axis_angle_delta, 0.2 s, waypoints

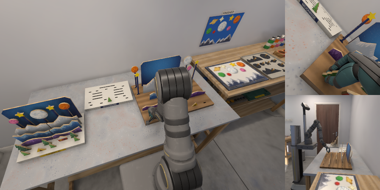R 418 -57 35, 0 0 -100, 100 -1 0, 2, tips 12 31 104, 18 45 106, 4 47 105. Base. Head -18 49. Camera 14 135 760, 62 -20 -75, -31 -95 0

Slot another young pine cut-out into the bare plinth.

position: 0.0 0.0 0.5; gripper: 0.0; thumb: 0.1 0.7 -0.2; index: -0.1 -0.5 -0.2; middle: 0.0 -0.1 -0.1
